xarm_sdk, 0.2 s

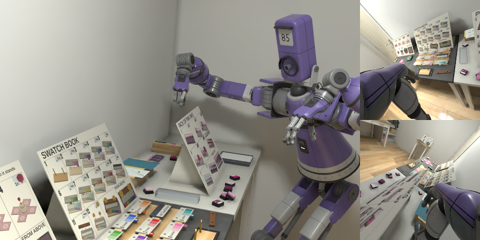R 503 -282 272, 0 0 -100, 62 79 0, 24, tips 16 20 107, 16 73 107, 6 44 73, -10 40 65. L 428 363 292, 0 0 -100, -100 0 0, 96, tips 15 12 123, 21 -106 124, 4 -106 125, -13 -107 122. Base. Camera 1490 1409 625, -49 -85 -21, -87 49 8
right.set_servo_cartesian([502.8, -281.8, 272.4, 180.0, -0.3, 142.0])
right.set_gripper_position(209)
right.move_thumb(15.7, 20.0, 107.2)
right.move_index(16.5, 73.5, 107.2)
right.move_middle(6.4, 43.7, 72.7)
right.move_ring(-9.9, 40.5, 64.9)
left.set_servo_cartesian([427.7, 362.9, 292.4, -180.0, 0.0, -90.0])
left.set_gripper_position(850)
left.move_thumb(15.1, 12.0, 123.1)
left.move_index(21.1, -105.7, 124.2)
left.move_middle(4.0, -106.2, 125.3)
left.move_ring(-12.5, -106.9, 121.5)
base.move(0.0, 0.0, 0.0)

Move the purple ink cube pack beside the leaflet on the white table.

right.set_servo_cartesian([521.9, -316.1, 235.9, 179.9, 0.1, 139.7])
right.set_gripper_position(254)
right.move_thumb(15.7, 16.1, 107.2)
right.move_index(15.7, 77.8, 108.0)
right.move_middle(6.4, 43.6, 74.2)
right.move_ring(-9.9, 40.4, 66.3)
left.set_servo_cartesian([427.6, 363.1, 292.5, -180.0, 0.0, -90.0])
